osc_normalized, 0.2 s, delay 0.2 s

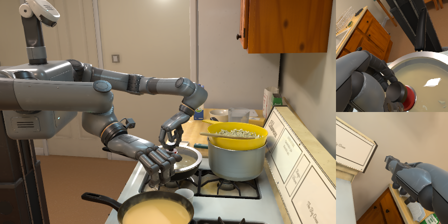R 504 -468 1165, 32 -26 -91, 71 -58 41, 0, tips 66 95 79, 27 81 104, 6 85 110, -16 79 105. L 525 38 1054, 0 0 -100, 89 45 0, 30, tips 16 -24 123, 26 -73 124, 6 -68 124, -14 -43 56. Base. Camera 568 -1065 1507, -5 96 -28, 100 4 -3

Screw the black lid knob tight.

[0.000, 0.000, 0.000, 0.000, 0.000, 0.000, 1.00, 0.000, 0.000, 0.000, 0.000, 0.000, 0.000, 0.000, 0.000, 0.000, 0.000, 0.000, 0.000, 0.001, -0.002, -0.014, -0.007, -0.007, -0.036, 0.68, 0.000, 0.000, 0.000, 0.000, 0.000, 0.000, 0.000, 0.000, 0.000, 0.000, 0.000, 0.000, 0.000, 0.000, 0.000]
